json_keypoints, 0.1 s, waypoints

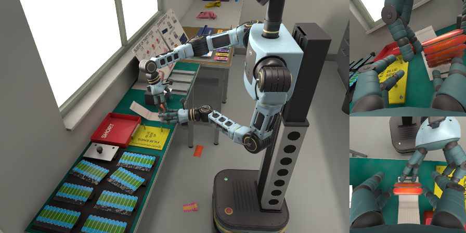R 503 -60 891, -34 4 -94, 11 99 0, 92, tips 18 -54 131, 19 54 131, -19 38 131, -19 -38 131. L 511 11 854, 99 -1 -16, -8 -91 -40, 103, tips 19 88 118, 19 -31 131, -19 -15 131, -19 65 132. Base. Camera 335 1083 1675, 9 -79 -60, -100 -8 -3
{"right": {"points": [543.6, -64.9, 1003.7, 496.5, -115.9, 891.0, 509.3, -5.0, 890.7], "thumb": [18.2, -53.9, 131.2], "index": [18.6, 53.8, 131.1], "middle": [-18.6, 38.4, 131.3], "ring": [-18.6, -38.1, 131.4]}, "left": {"points": [392.2, 12.7, 872.8, 505.9, -45.4, 829.1, 515.5, 67.3, 878.2], "thumb": [19.0, 88.2, 118.4], "index": [18.6, -31.3, 131.2], "middle": [-18.6, -14.9, 131.2], "ring": [-18.6, 64.6, 132.3]}, "base": [0.0, 0.0, 0.000]}

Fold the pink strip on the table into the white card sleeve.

{"right": {"points": [535.2, -64.2, 1003.4, 488.5, -115.2, 890.5, 501.4, -3.9, 890.5], "thumb": [18.2, -54.2, 131.2], "index": [18.6, 54.2, 131.0], "middle": [-18.6, 33.6, 131.1], "ring": [-18.6, -33.5, 131.2]}, "left": {"points": [392.5, 11.3, 871.0, 507.4, -44.8, 827.8, 514.8, 68.0, 877.8], "thumb": [19.0, 87.4, 118.8], "index": [18.6, -31.2, 131.3], "middle": [-18.6, -14.8, 131.3], "ring": [-18.6, 64.8, 132.2]}, "base": [0.0, -0.1, 0.000]}
